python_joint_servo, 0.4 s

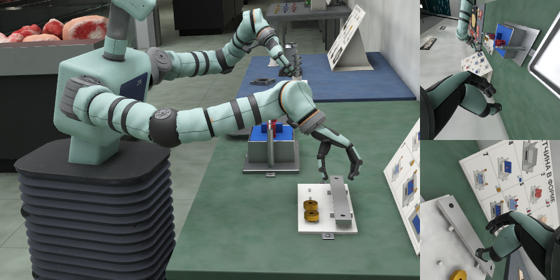R joints 88 44 -43 53 67 -82 30, 776 -286 75, 7 -33 -94, 98 19 1, 43, tips 12 12 104, 20 67 105, 6 68 105. L joints 62 72 -10 115 105 -90 -7, 573 256 199, 58 20 -79, -34 94 0, 22, tips 13 -22 105, 20 -56 105, 6 -57 106. Torso joints 134. Base. Camera 891 -1467 558, -31 90 -31, 95 31 -6
right.servo_j([1.535, 0.760, -0.749, 0.929, 1.172, -1.428, 0.527])
right.gripper.move(0.043)
right.move_thumb(0.012, 0.012, 0.104)
right.move_index(0.020, 0.067, 0.105)
right.move_middle(0.006, 0.068, 0.105)
left.servo_j([1.079, 1.258, -0.181, 2.010, 1.826, -1.567, -0.118])
left.gripper.move(0.022)
left.move_thumb(0.013, -0.022, 0.105)
left.move_index(0.020, -0.056, 0.105)
left.move_middle(0.006, -0.057, 0.106)
torso.move(0.134)
base.move(0.000, 0.000, 0.000)

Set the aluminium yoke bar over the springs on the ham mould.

right.servo_j([1.547, 0.745, -0.754, 0.885, 1.157, -1.419, 0.531])
right.move_thumb(0.012, 0.011, 0.104)
